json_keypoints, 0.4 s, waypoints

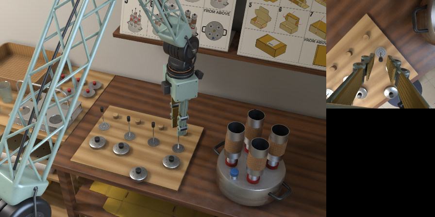R 665 -206 132, 0 0 -100, -76 -65 0, 37. Camera -392 -537 1145, 72 27 -64, 34 -94 0
{"arm": {"points": [665.1, -206.4, 252.2, 687.2, -187.6, 132.3, 643.7, -224.7, 132.1]}}

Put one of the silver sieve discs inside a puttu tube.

{"arm": {"points": [665.1, -206.4, 251.9, 673.2, -199.6, 131.9, 657.8, -212.7, 131.8]}}
